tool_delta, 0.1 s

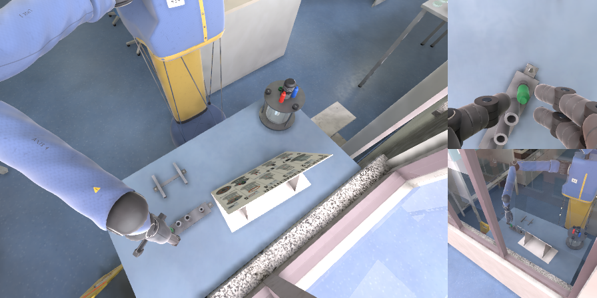R -212 813 46, 0 100 -1, -85 1 53, 28, tips 0 -26 176, 15 24 178, -15 25 178. Base. Camera 922, 0 90 43, 100 0 0

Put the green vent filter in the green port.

R500501523500500508499t500499500i500500500m500500500
